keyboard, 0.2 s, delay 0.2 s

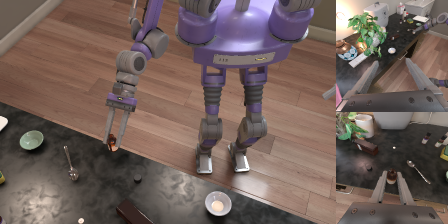R -167 847 591, -24 62 -74, -95 0 30, 28. L 401 628 530, -76 58 -29, -37 -1 93, 80. Camera 927, 0 77 64, 100 0 0

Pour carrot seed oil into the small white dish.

R> d25 r7 s17 i1 q6 j5 x10
